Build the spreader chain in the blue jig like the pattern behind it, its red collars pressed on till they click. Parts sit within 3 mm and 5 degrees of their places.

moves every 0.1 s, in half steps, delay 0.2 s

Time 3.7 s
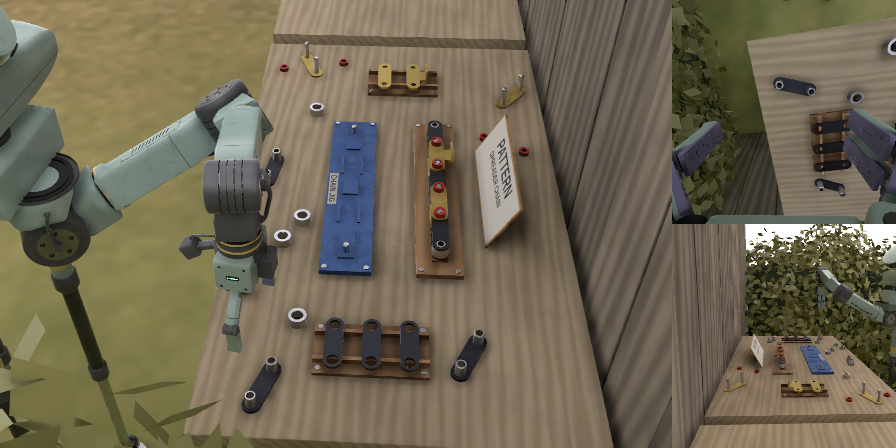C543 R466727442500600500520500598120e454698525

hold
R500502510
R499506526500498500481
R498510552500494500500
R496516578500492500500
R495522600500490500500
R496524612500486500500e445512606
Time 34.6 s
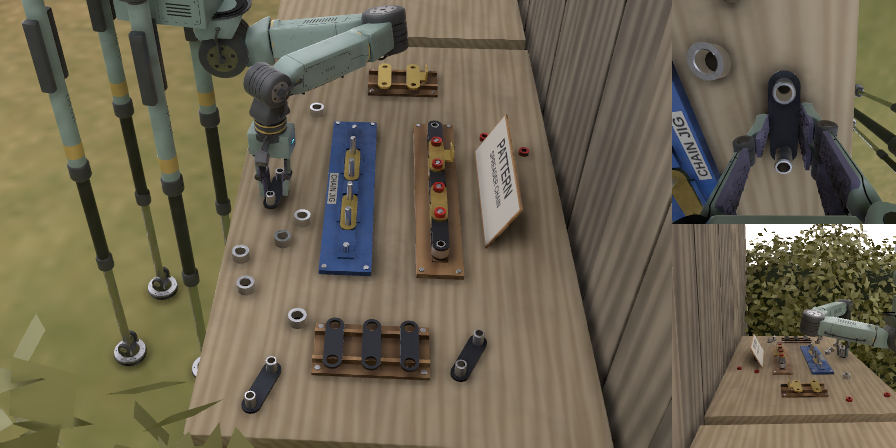C543 R467771569500600500402500521031e524722637

R586436509500490500500e494466560
R606464509500486500500e500494562
R614488508500486500500e492482564
R608502509500488498500e492482556
R592508509500490498500e497500538
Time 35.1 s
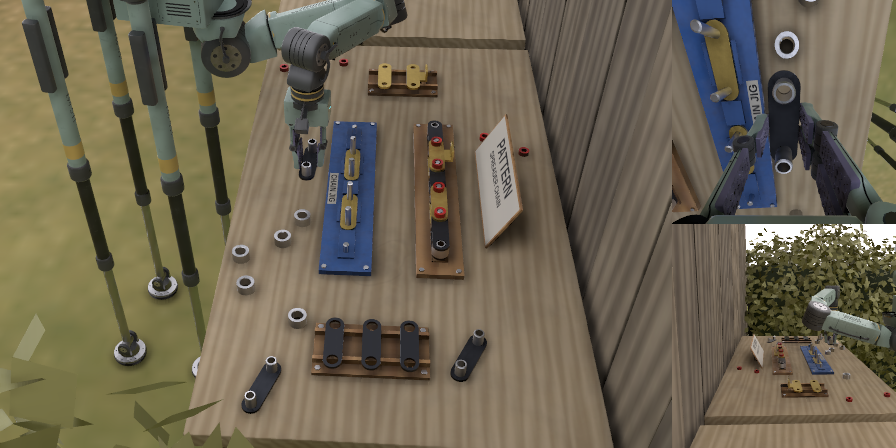C543 R488755571499600500401499512031e523713650

R562520506
R532526503500498498500
R510518500
hold
hold
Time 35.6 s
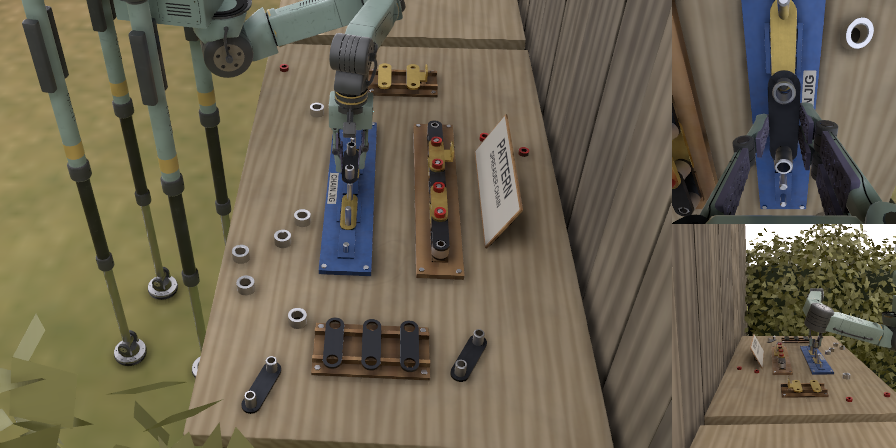C543 R505759572500600500400500506031e522713660

hold
hold
hold
R498498500
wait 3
R500502500
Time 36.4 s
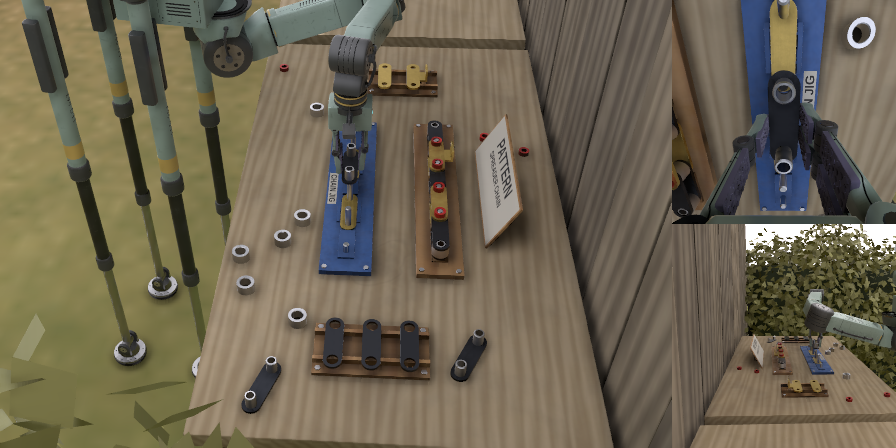C543 R505759572500600500400500506031e523713660

R500506500500498500500
R502508500
R502510502
R500510502
R498510500
R500510500
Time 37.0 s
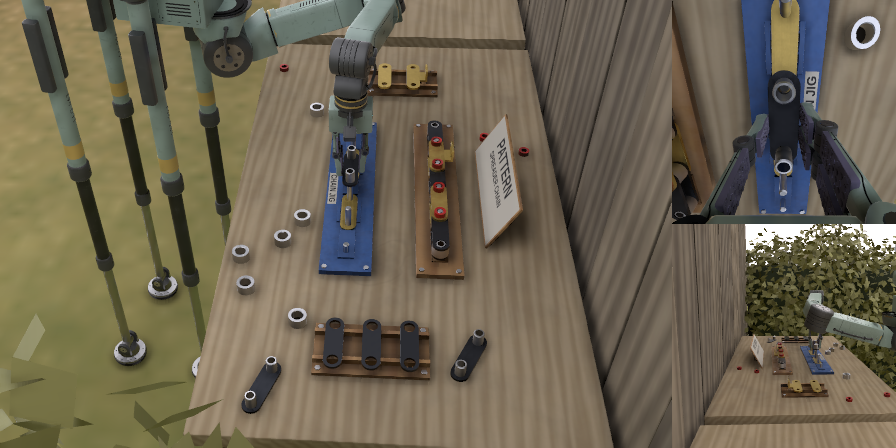C543 R505761572500600500400500505031e523714660

R500510500
R500510500
R500510500
R500510500
R500510500
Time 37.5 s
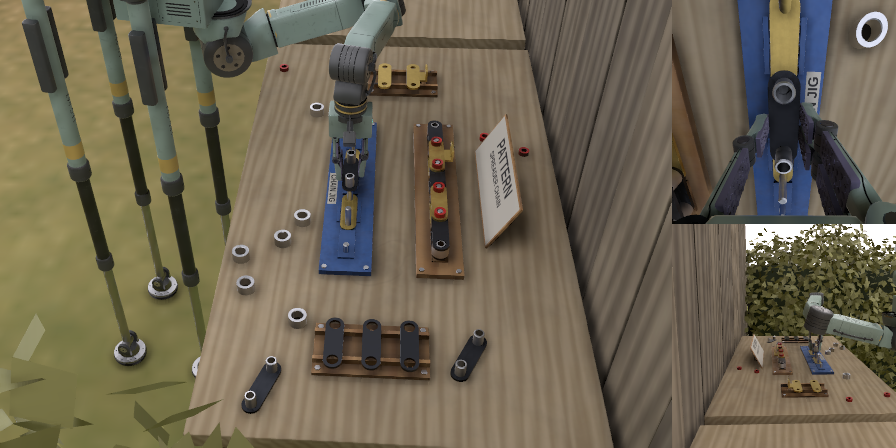C543 R505764572500600500400500505031e523715660

R500510500
R500508500
R500508500
R500510500
R500510500
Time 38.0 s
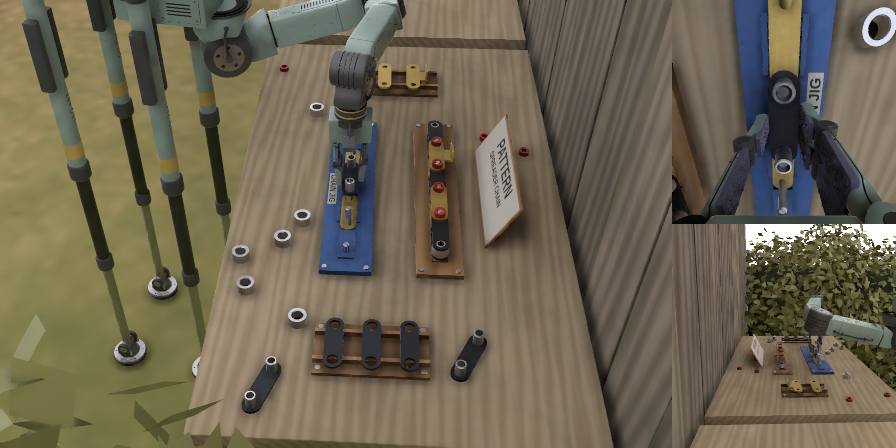C543 R505767572500600500400500505031e523717660

R500510500
R500510500
R500510500
R498508500
R498508500
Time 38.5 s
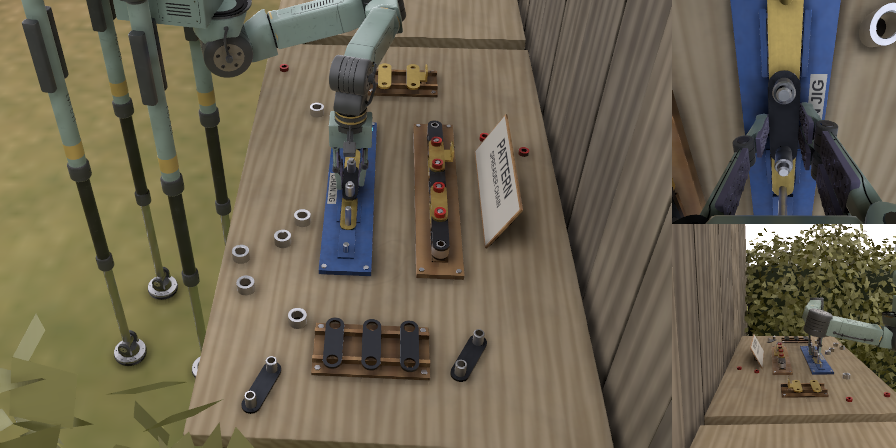C543 R505770572500600500400500505031e524718660

R500508500
hold
hold
R500502500500500500510
hold
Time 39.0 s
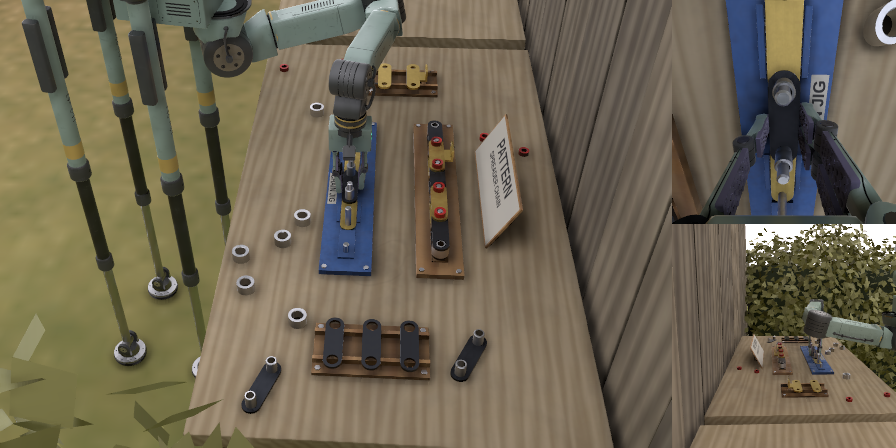C543 R505772572500600500400500505031e524719660

hold
hold
R500496500
R500484500
R500466500
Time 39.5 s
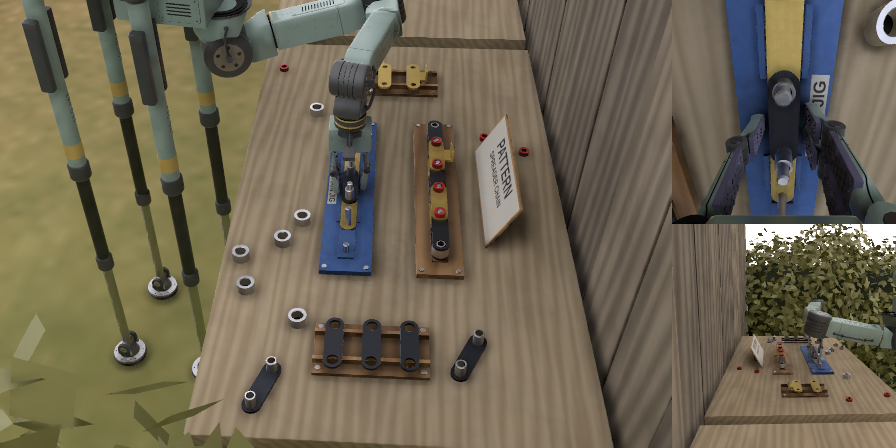C543 R505772572500600500400500505042e524719660

R500440500
R498422496500500500504
R485422472500504502500
R468436447502508502500
R453464419502514500500
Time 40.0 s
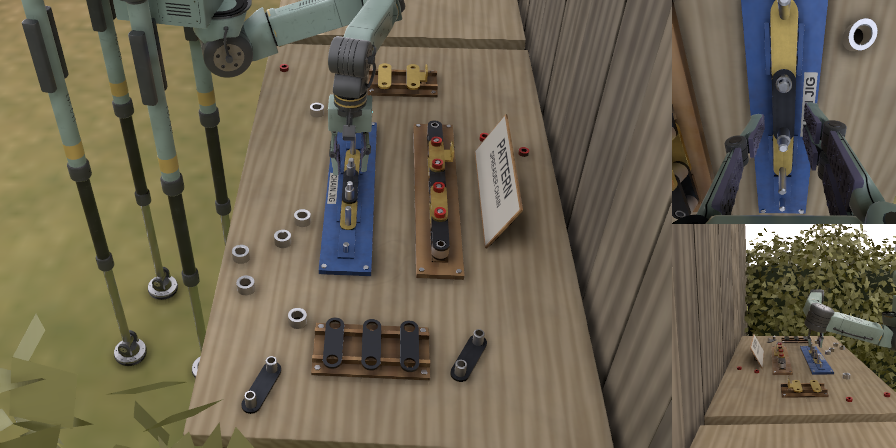C543 R505760572500600500400501505042e523713660

R443488404500520500500
R441500400500522500500
R439504398498524500500
R439514398498524500500e474510389
R445526406498522498500e473518397
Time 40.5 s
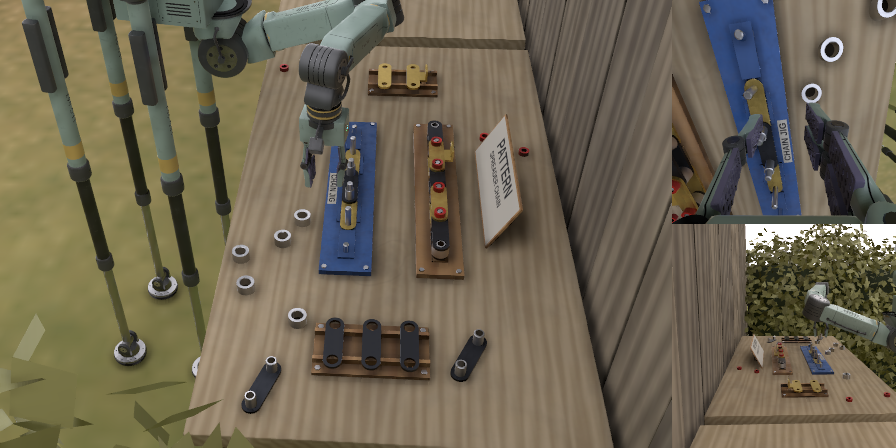C543 R491751548500600501402499522046e520706635

R456548423498516498500
R470564449498510500500
R485560474
R496542492498502500500
R500520500
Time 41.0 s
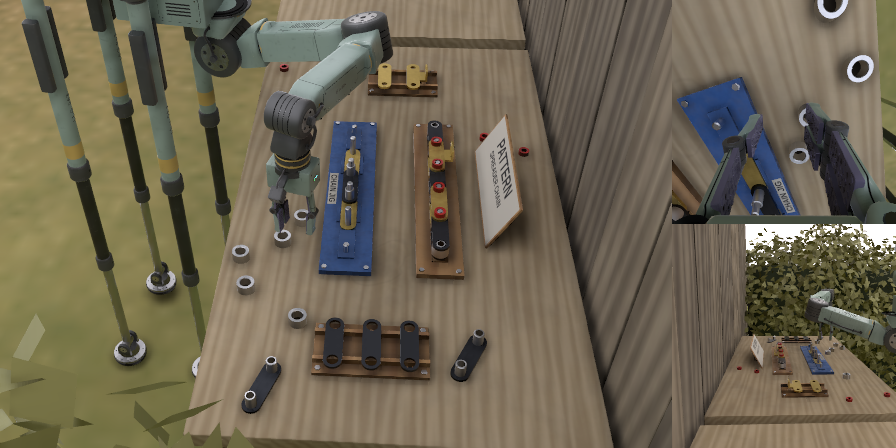C543 R478762527500600501407500537046e514711610

R502508502
R502502500
hold
hold
B500497500
B500493500
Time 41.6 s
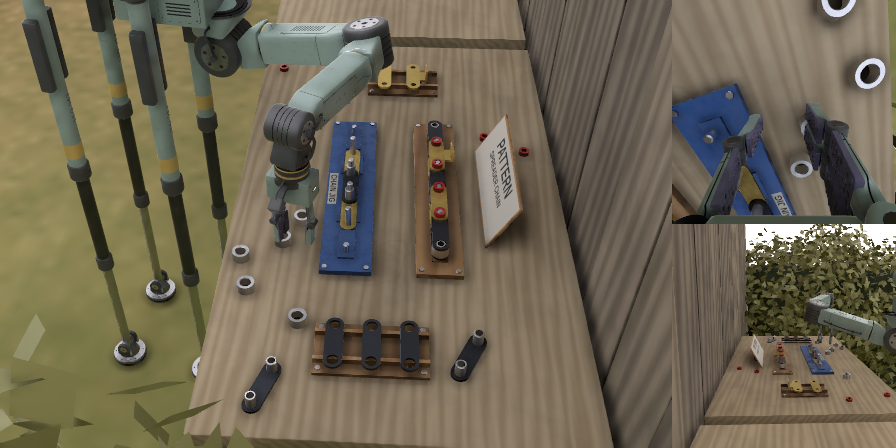C543 R478766527500600500407500537046e514714609

B500488500
B501483500
B501479500
B501475500
B502471500
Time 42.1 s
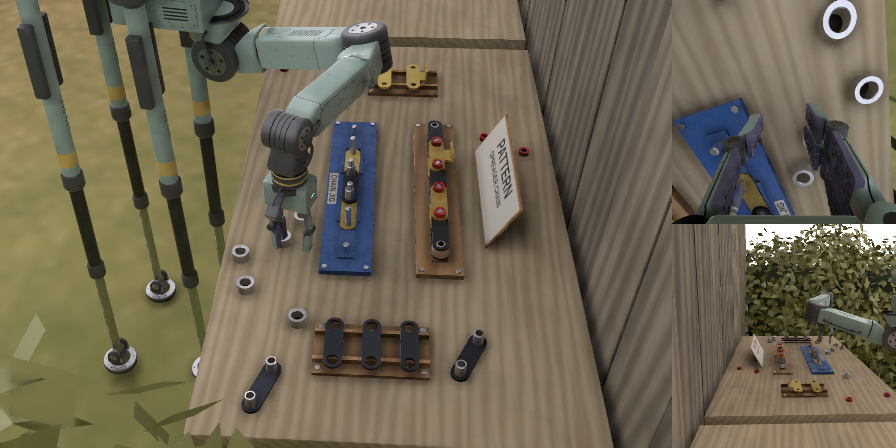C543 R477766522500600500407500537046e513714605

B502468500
B502465499
B502462499
B502461500
B502459500
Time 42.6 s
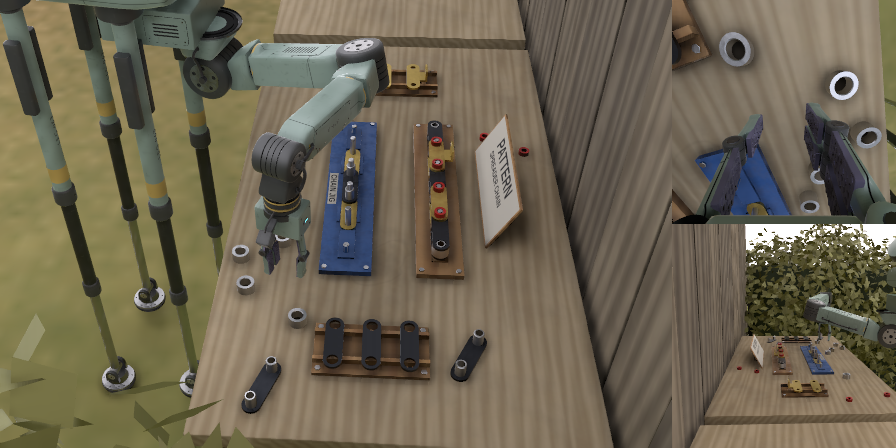C543 R474766504500600500407500537046e511714588

B502459500
B502459500
B502458500
B502459500
B502460500
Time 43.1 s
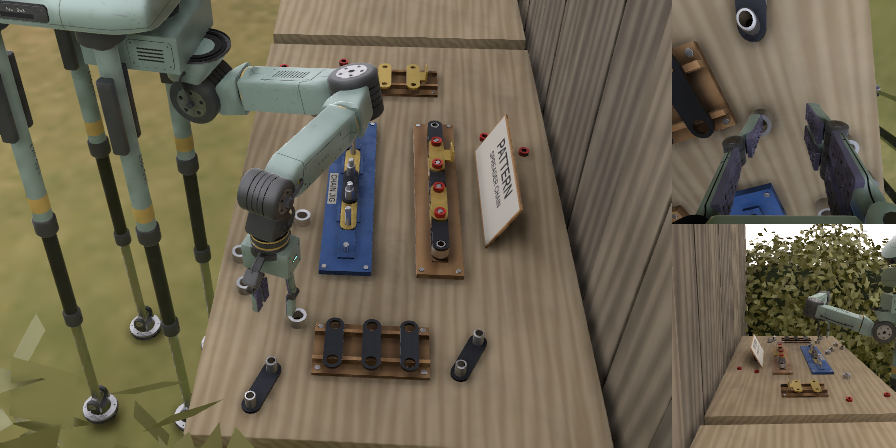C543 R471766481500600500407500537046e507714566

B502462499
B502465499
B502468500
B502471500
B501475500
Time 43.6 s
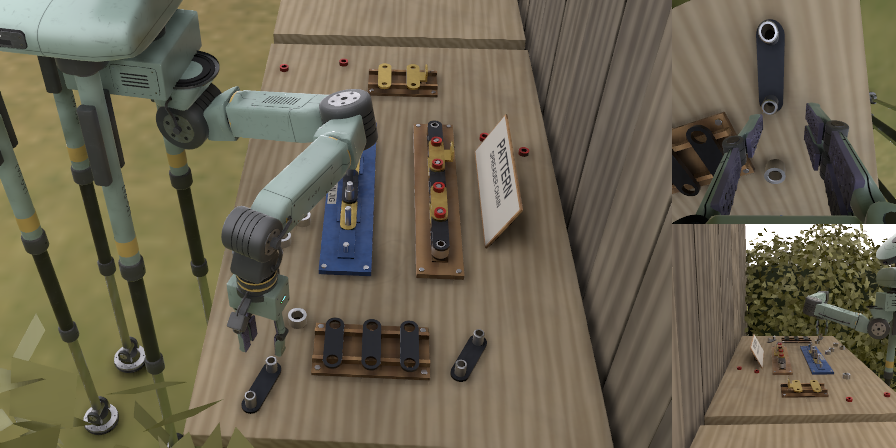C543 R467766460500600500407500538046e504714544

B501478500
B501483500
B501488500
B500493500
B500497500
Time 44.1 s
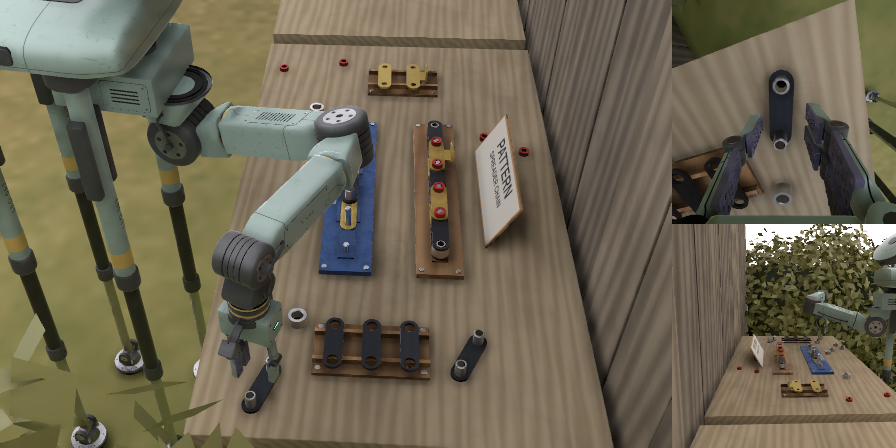C543 R465766448500600500407500538046e502714531

hold
hold
R502512502
R504524506500502500500
R506534508500504500500
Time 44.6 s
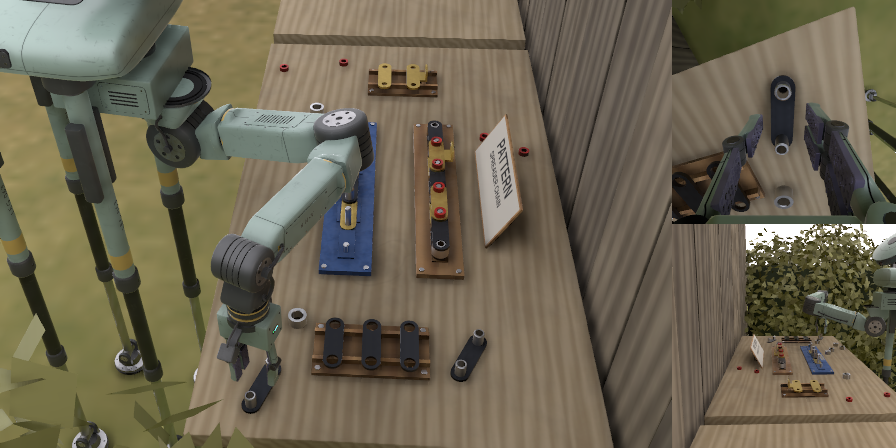C543 R465766447500600500407500538046e501714529

R506540510
R504534508
R502522502500500500473
R500510500
hold
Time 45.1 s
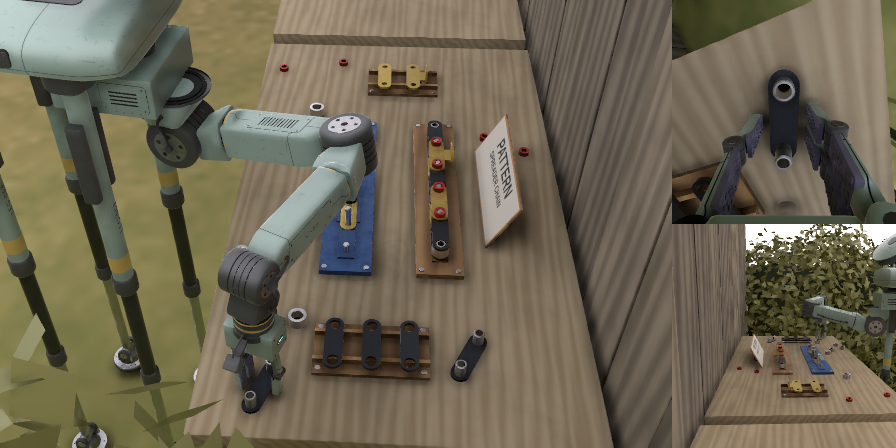C543 R467775448500600500408500539046e503718531

hold
hold
hold
hold
hold
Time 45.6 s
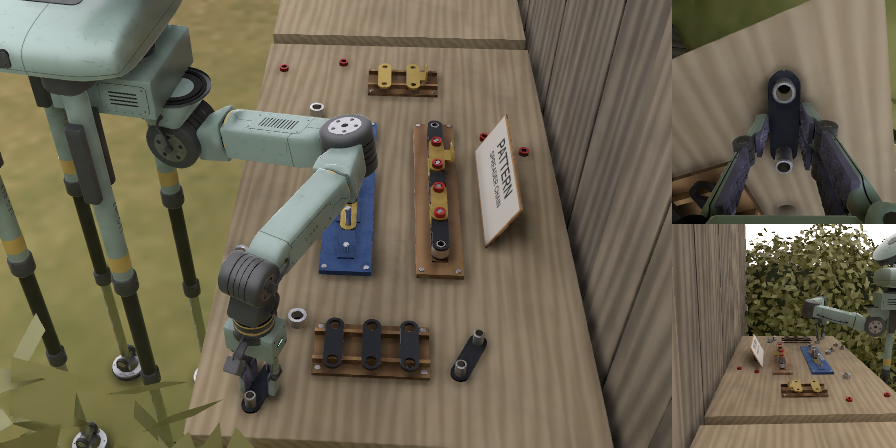C543 R466776448500600500408500539032e504719531

R500498500
R502484500
R502464502
R506440514
R513424530
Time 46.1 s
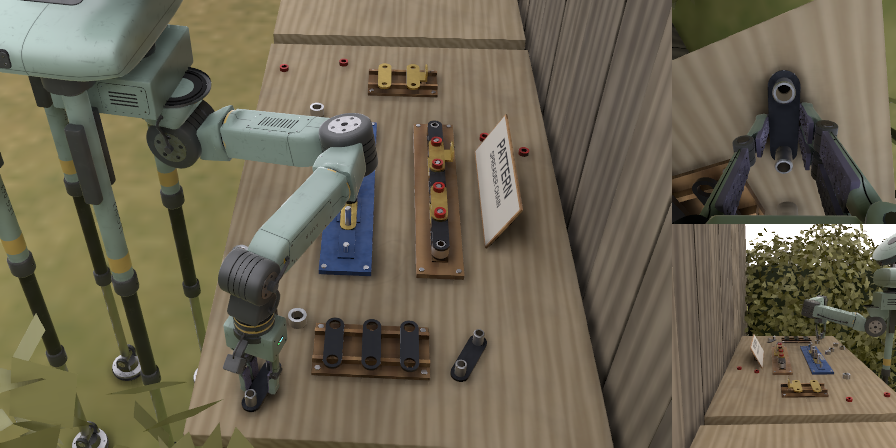C543 R467774448500600500408500539031e503718531

R524424557500496500500
R535438583500492500500
R543460601502488500500
R545482607502486502500
R548492611502486502500e520512615
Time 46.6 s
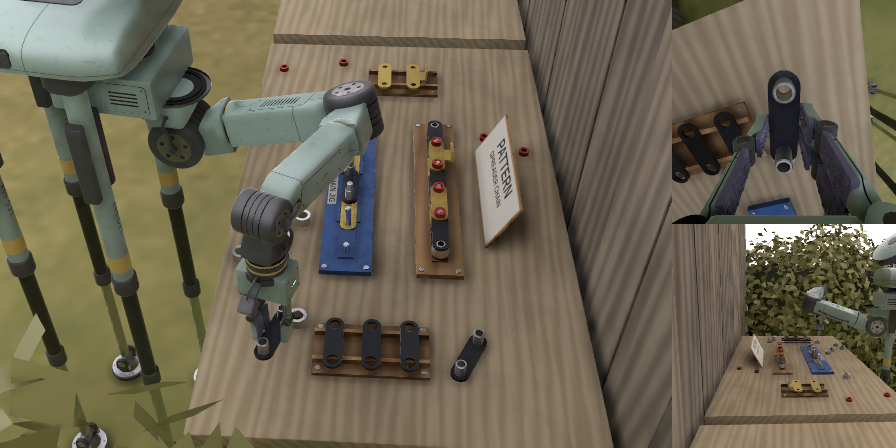C543 R473756463501600499406501535031e506709544

R548498611502486500500
R548502611502486500500
R548500613502484500500
R546500611502484500500e478502623
R546500611502486502500e462488627
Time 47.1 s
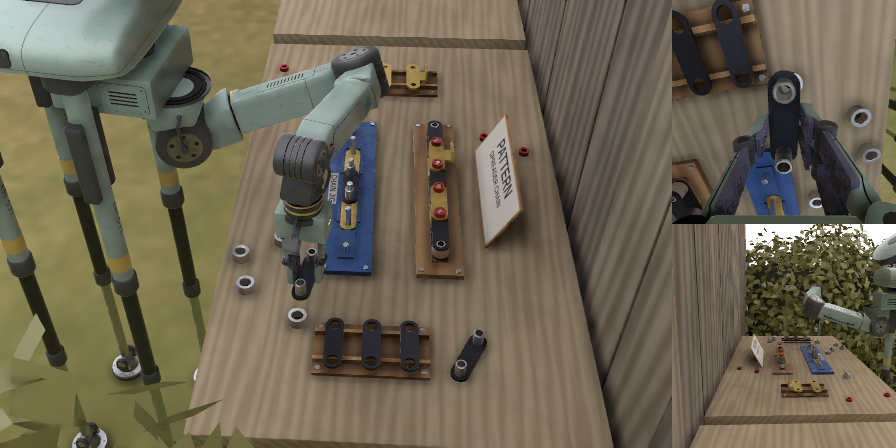C543 R486755494500600499403500522031e509711576

R548500613502486502500e456498623
R548500611500486500500e452512614
R543506599500490500500e443496598
R537512585502492500500e445492582
R522518555
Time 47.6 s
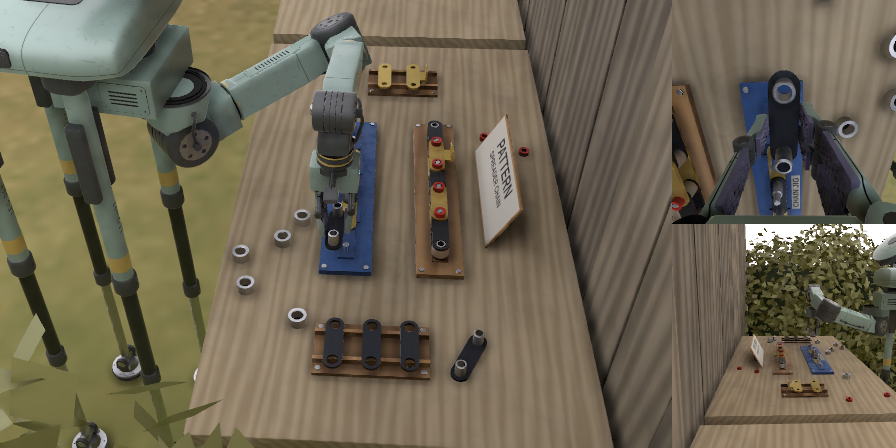C543 R499755524500600499400500509031e500713610

R511524526
R504516508
R502504502500498500500
hold
hold
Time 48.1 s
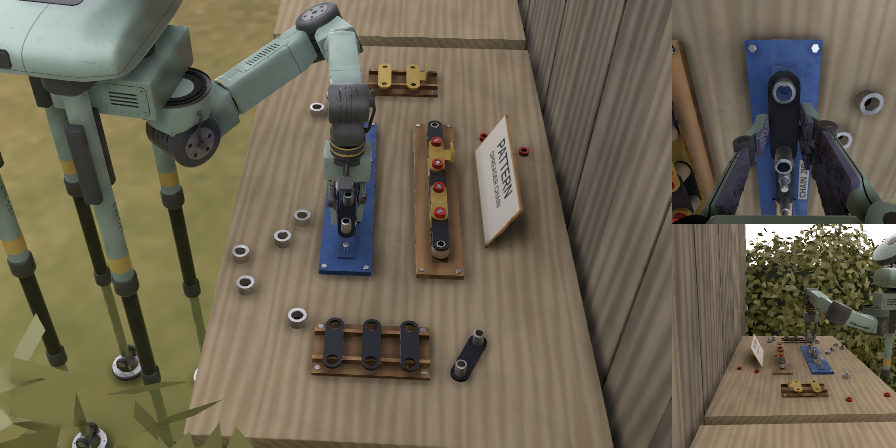C543 R503759534500600500400500507031e491714622

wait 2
R500502500
R500506500
R498508500
R498508500
R500510500
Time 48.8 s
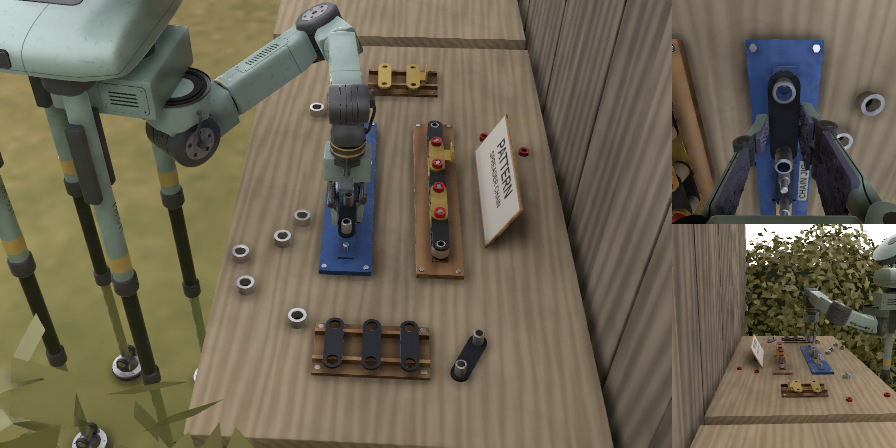C543 R503760534500600500400500506031e492714623

R500510500
R500510500
R500510502
R500510502
R500510500
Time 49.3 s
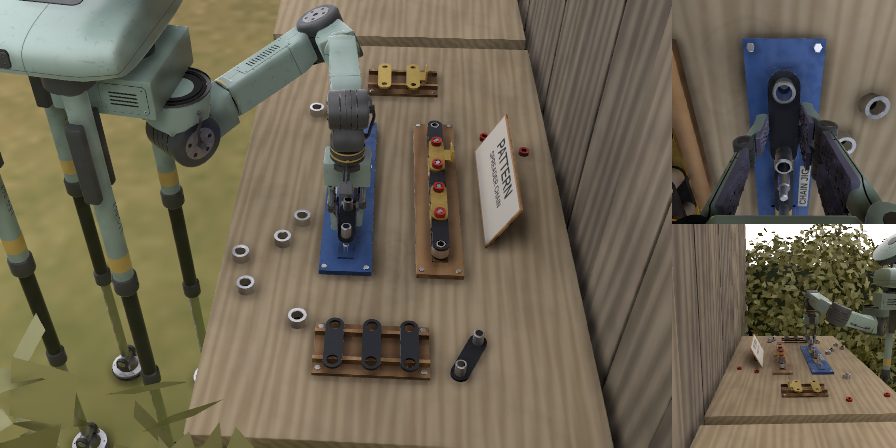C543 R503763534500600500400500506031e492716623

R500510498
R500508500
R500508500
R500510500
R500510500
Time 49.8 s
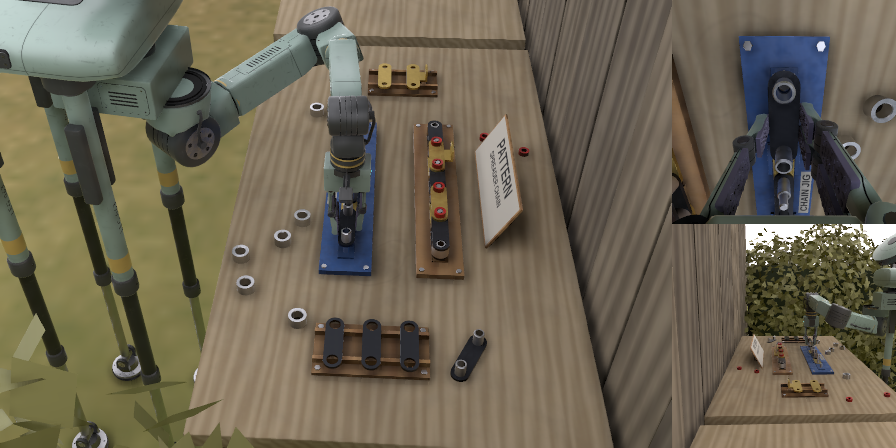C543 R503766534500600500400500506031e492717623

R500510500
R498510500
R498510500
R500510500
R502510500
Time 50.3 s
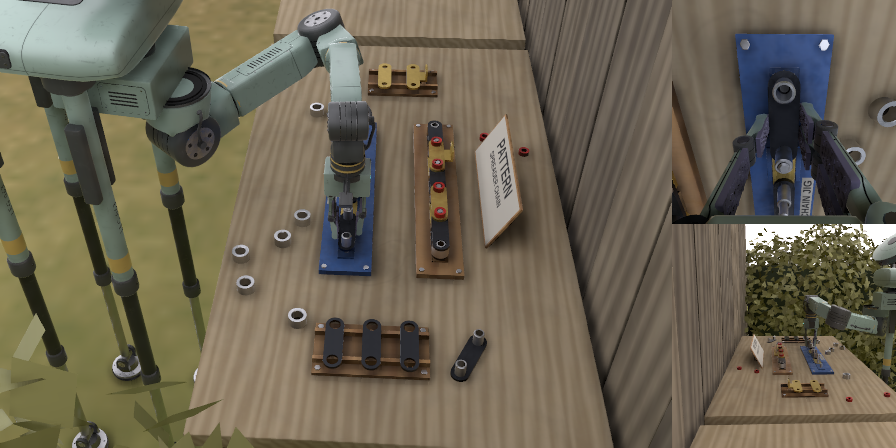C543 R503769534500600500400500506031e492718624

R500508500
R500508500
R500506500
hold
R500502500
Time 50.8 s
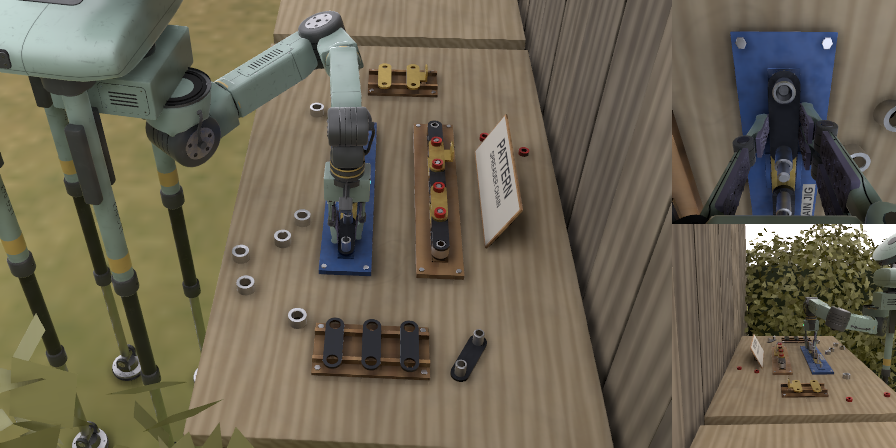C543 R503772534500600500400500506031e492720624

hold
hold
R500500500
hold
hold
hold
R500500500500500500510
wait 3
R500494500
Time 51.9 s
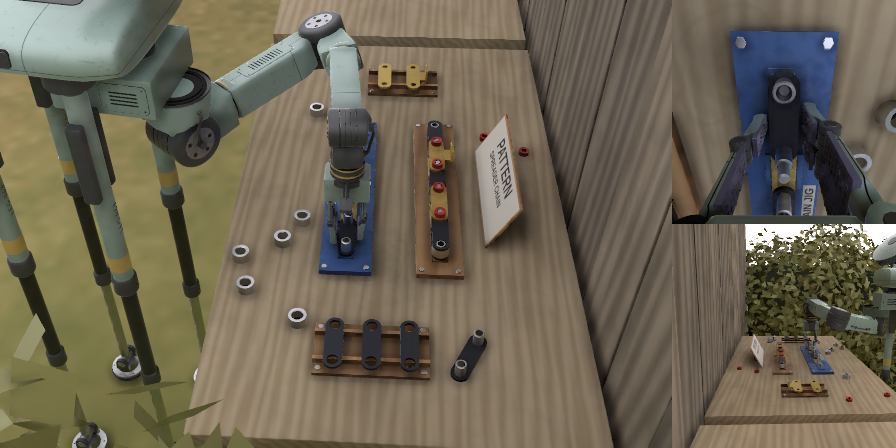C543 R503772534500600500400500506040e492720624

R500480500
R500460500
R500430498
R509422484500502500504
R536444447500506500500
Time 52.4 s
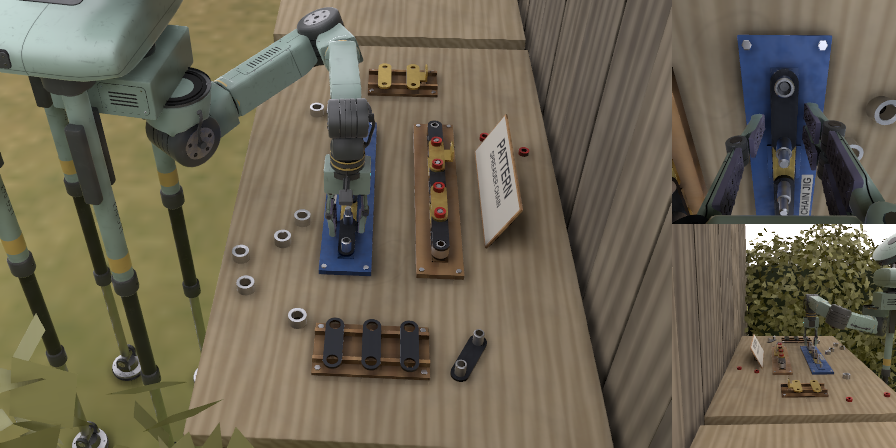C543 R503765534500600500400500506042e492717623

R559472414500510500500
R571490400502516500500
R571498402500518500500
R571502398500518498500
R569504400500520498500
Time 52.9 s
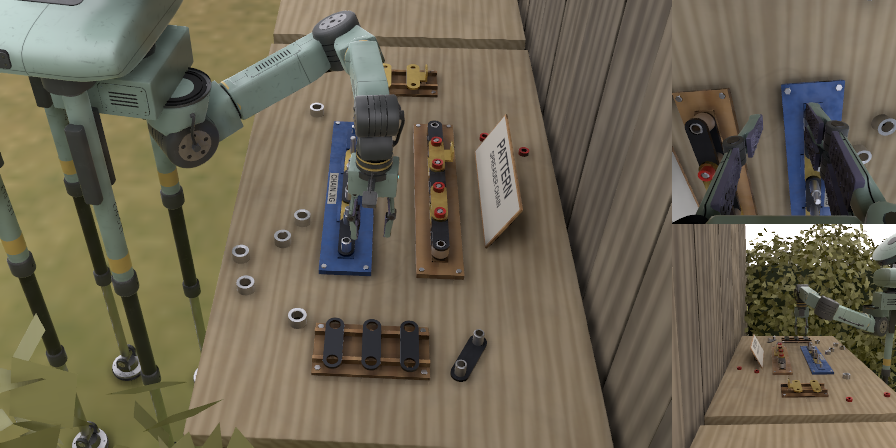C543 R516754515499600500401499516046e501710606

R569502398498520498500
R571502398498520498500
R571502400498520496500
R571506402500520496500
R571510398500518498500
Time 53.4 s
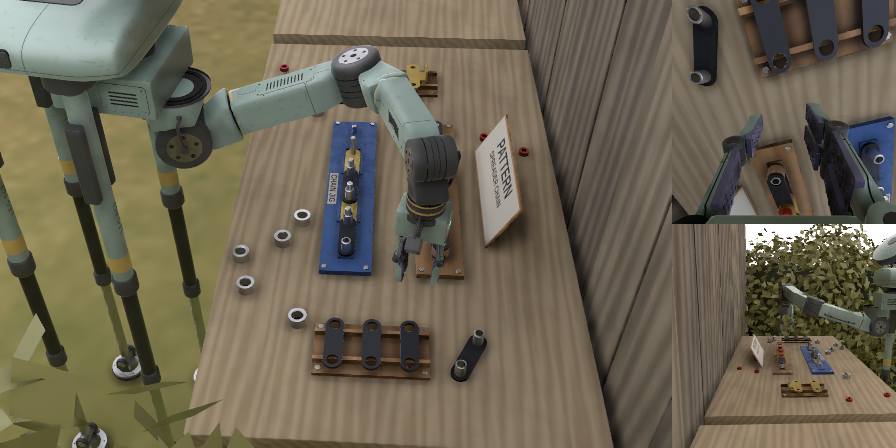C543 R535754488499600500406499533046e509711575

R565522406498516498500
R556544422498514496500
R538556449500508496500
R521552473
R510538492
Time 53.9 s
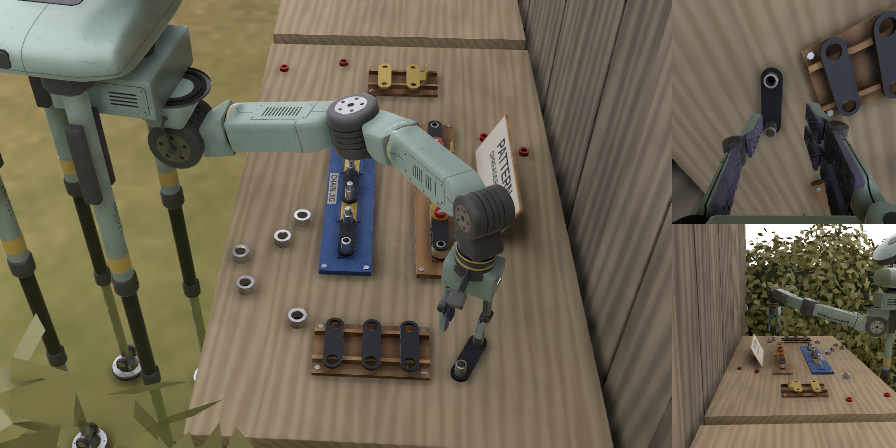C543 R551761464499600500412499547046e507716542

R504520500
hold
hold
R500500500
hold
hold
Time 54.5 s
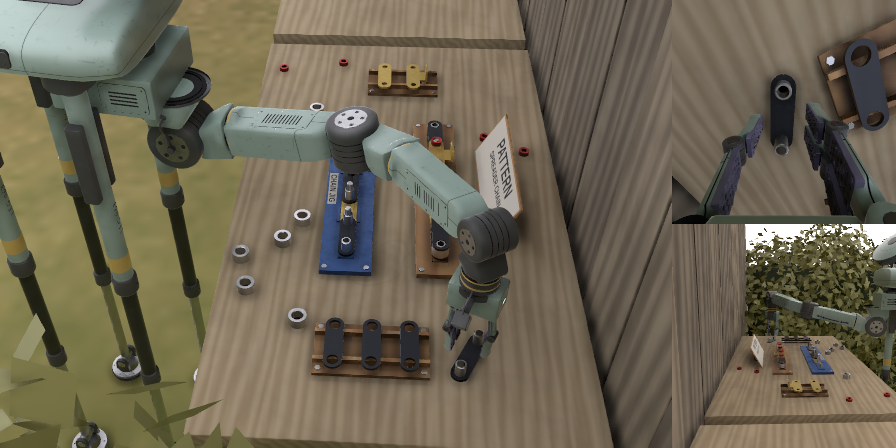C543 R553767462500600500412500548046e506720538

R502500500
hold
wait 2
R502510502500502500500
R504522504498504500500
R504532506498504500500
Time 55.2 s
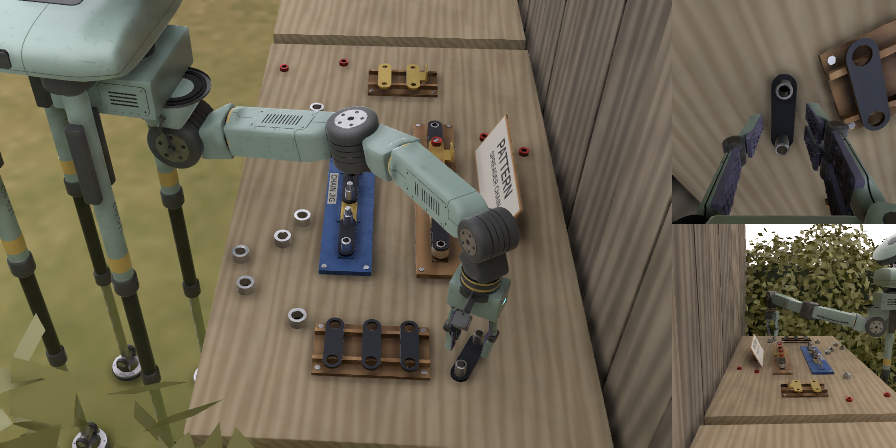C543 R554767462500600500412500548046e506720537

R504536508500504500500
R504530504
R502520500500502500473
R500510500
hold
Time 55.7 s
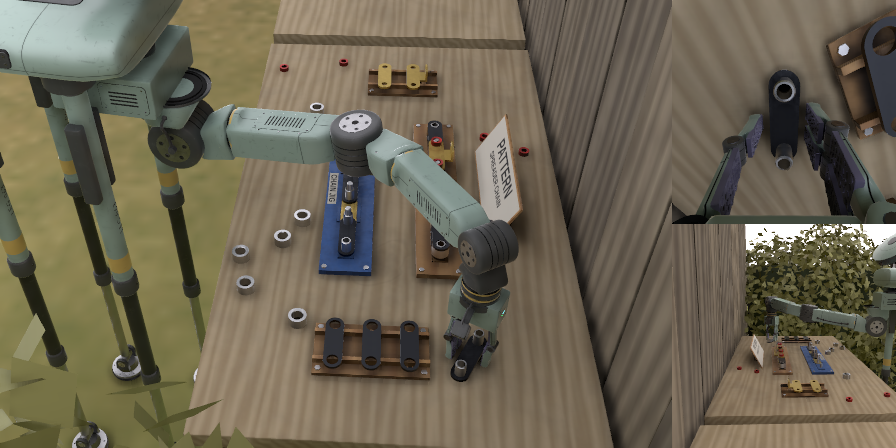C543 R555776463500600500414500551045e508724540

hold
hold
hold
hold
hold
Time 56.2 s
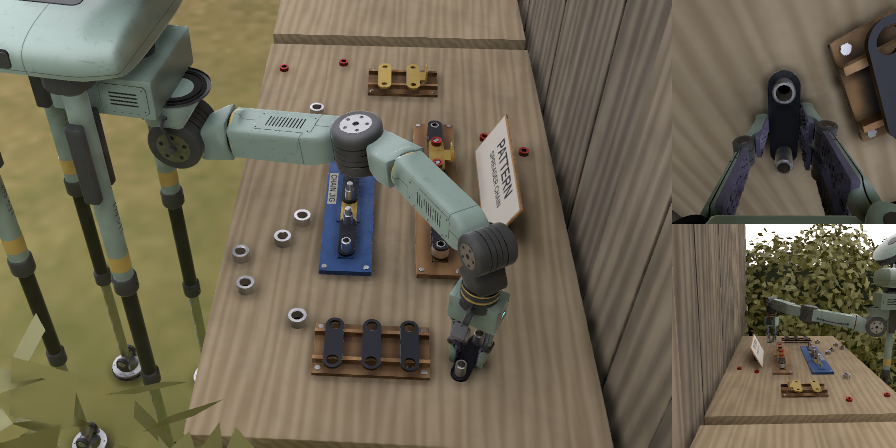C543 R555776463500600500414500551032e508724540

R500496500
R500482500
R498462504
R495436518
R489418536500498500500
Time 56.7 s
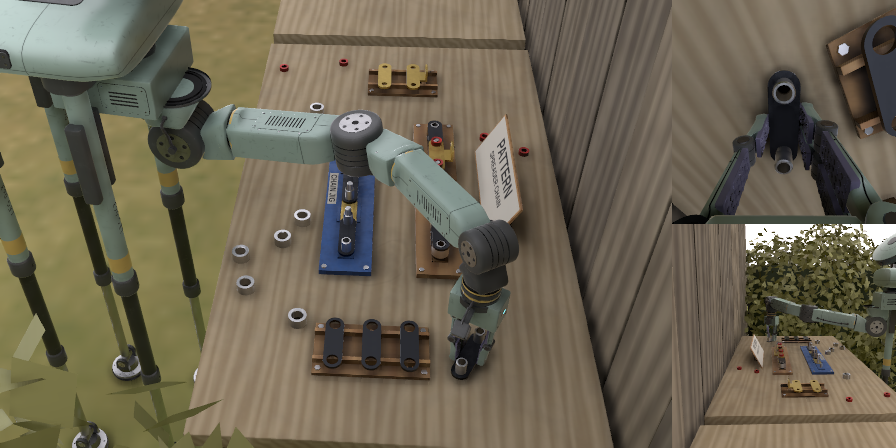C543 R555774463500600500414500551031e508724540

R478424567500494500500
R469440593500492500500
R466466611500492502500
R464484619502492504500
R462494621502490504500
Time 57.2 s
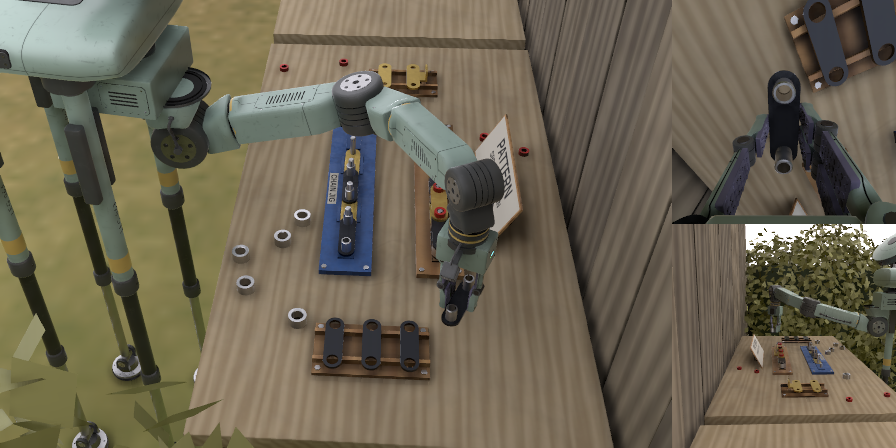C543 R549756480502600499412502547031e510714557

R462498619500488502500
R462500619500488502500e476508623
R462500621500488502500
R462500619502488502500
R462500619502486502500
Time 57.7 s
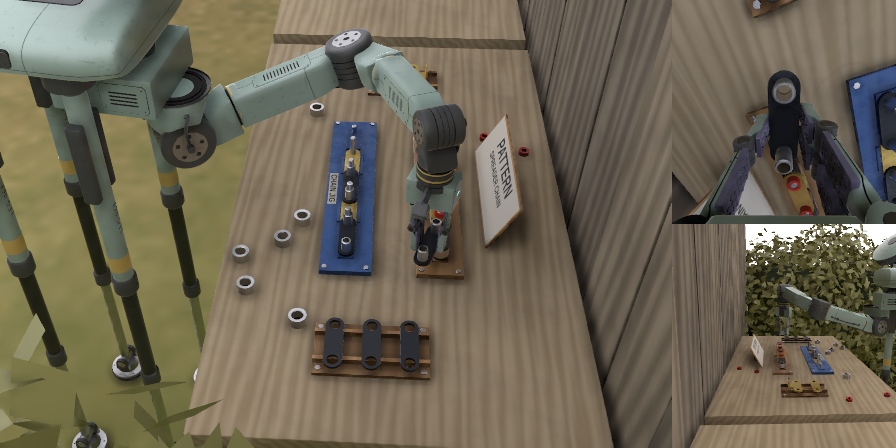C543 R539755513501600499407501538031e506712593

R462500619500486502500e437498606
R462502619500488504500e421480603
R462500621500488502500e413486597
R462500621500486502500e411504591
R462500621500486502500
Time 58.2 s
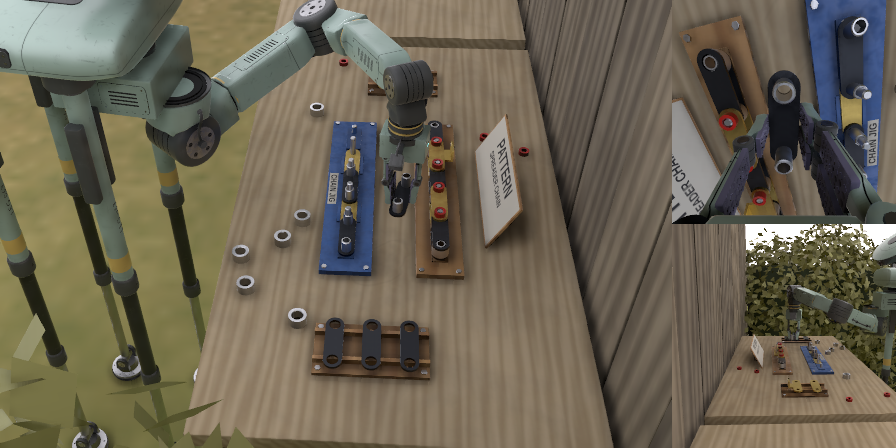C543 R528755546501600500404501526031e490711623

R462500623502488502500e402510575
R462500621502488502500e388488566
R462500619500488502500e384488556
R462500621500490500500e389508548
R462500621500490500500e383496536
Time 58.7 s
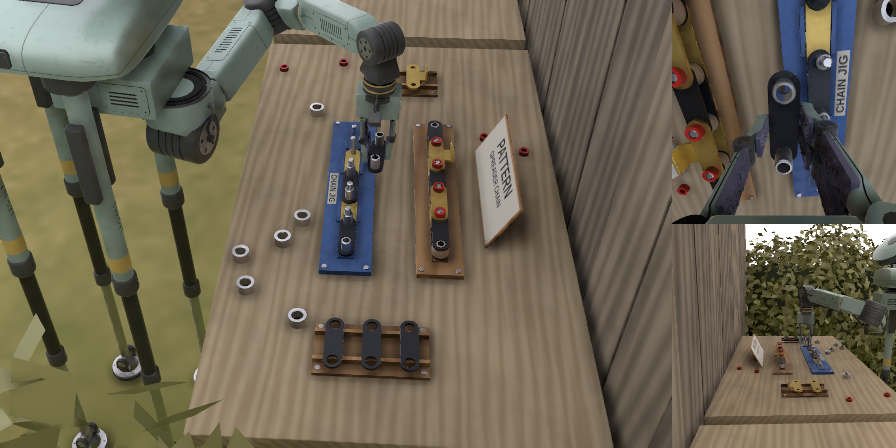C543 R519755576500600500401500515031e463712645

R465504609500492502500e397492523
R471508593502494502500e420508517
R482518561502496500500e452518512
R491524532
R498516510
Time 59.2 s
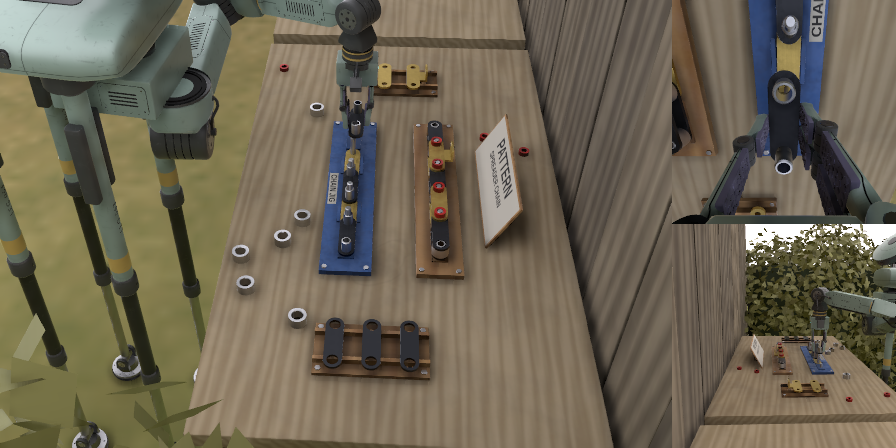C543 R509756606500600499400500507031e434713654

R500506502
hold
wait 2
R498502500
R498508500
R498510500500498500500
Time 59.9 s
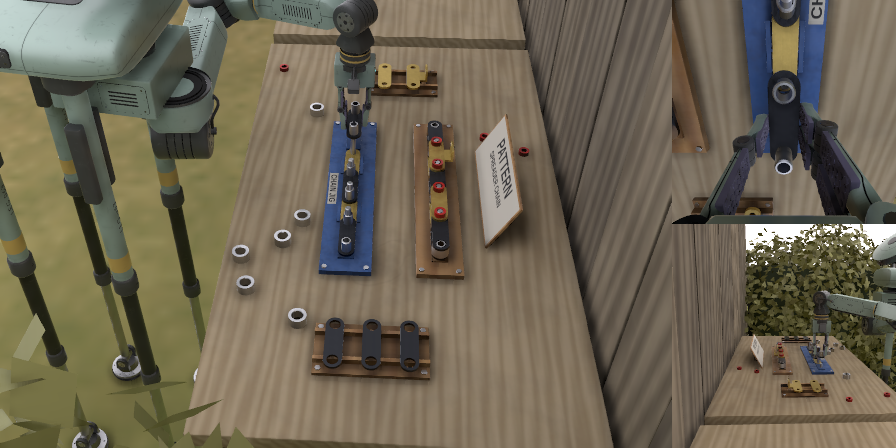C543 R508760611500600500400500506031e431715655

R500510500
R500510500500500500500
R500510500
R500508500
R500508500
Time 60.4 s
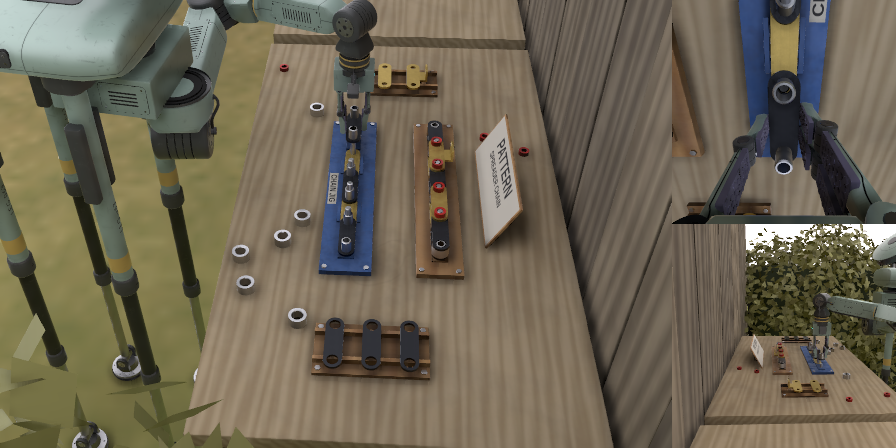C543 R507763611500600500400500506031e431716656

R500510500
R500510500
R500510500
R500510500
R500510500
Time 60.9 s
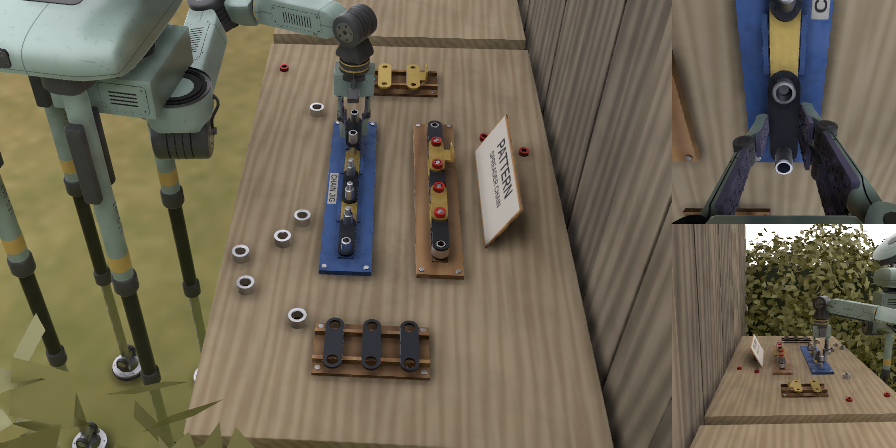C543 R507766611500600500400500506031e431718656

R500510498
R500510498
R500510500
R500508500
R500508500
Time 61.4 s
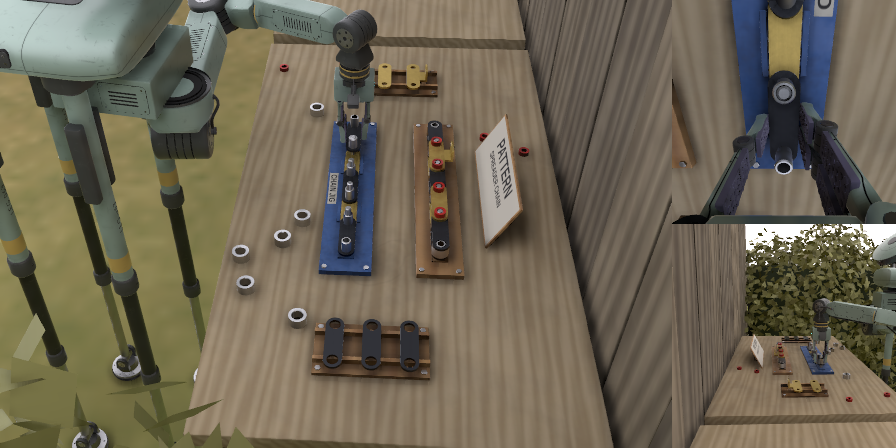C543 R507769610500600500400500506031e431719656

R500510500
R500510500
R500510500
R500508500
R500504500
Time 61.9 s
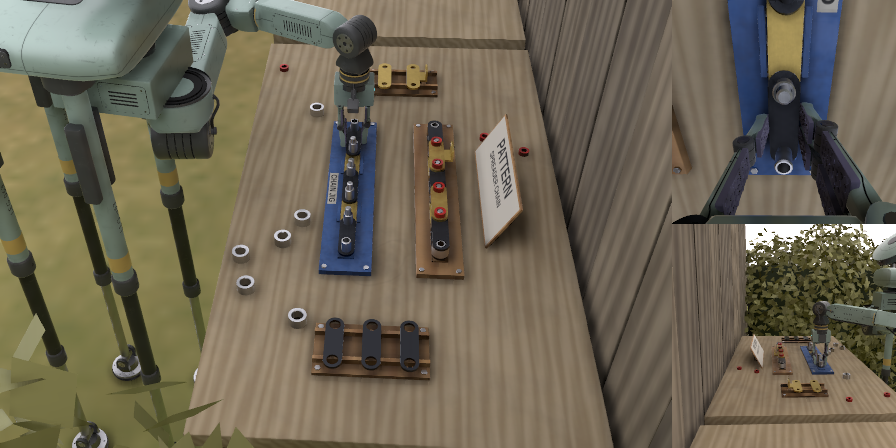C543 R508772610500600500400500506031e431721657

hold
hold
R500502500500500500510
hold
R500502500
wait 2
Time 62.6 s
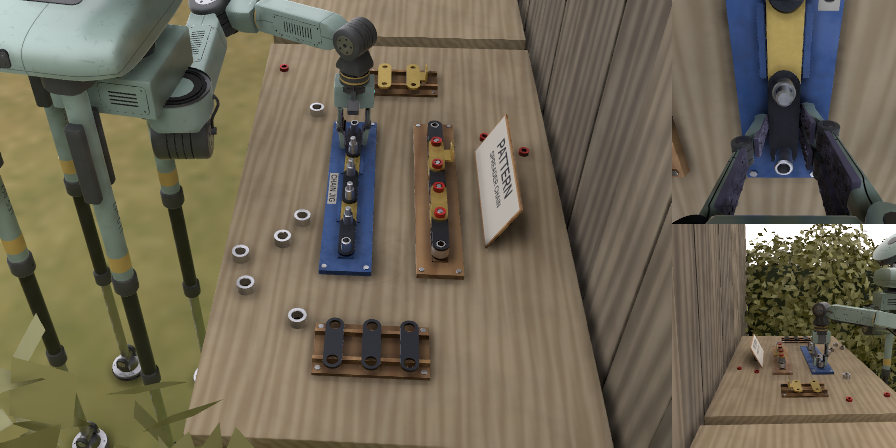C543 R508773610500600500400500506037e431721657

hold
R500492500
R500474500
R500448500
R500422500
R500428500e506474494
